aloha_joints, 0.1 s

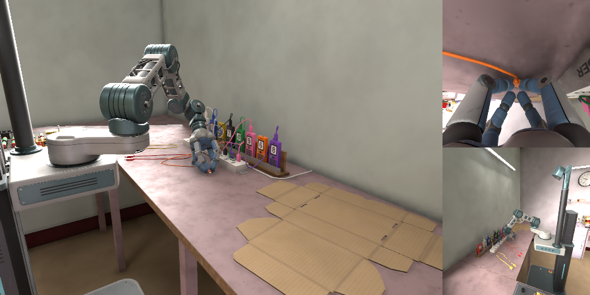R joints 32 -73 55 95 54 59 60, 492 -56 24, -17 -70 -69, 57 -64 52, 15, tips 0 -18 157, 19 0 156, 0 15 156, -15 0 156. Torso joints 578. Base. Camera -42 -921 416, 54 79 -30, 83 -56 1
[0.553, -1.274, 0.964, 1.662, 0.935, 1.028, 1.052, 0.09, 0.000, -0.018, 0.157, 0.019, 0.000, 0.156, 0.000, 0.015, 0.156, -0.015, 0.000, 0.156, 0.578, 0.000, 0.000, 0.000]

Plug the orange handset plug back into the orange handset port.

[0.604, -1.279, 0.961, 1.674, 0.898, 1.091, 1.152, 0.08, 0.000, -0.017, 0.156, 0.016, 0.000, 0.156, 0.000, 0.015, 0.156, -0.015, 0.000, 0.156, 0.577, 0.000, 0.000, 0.000]
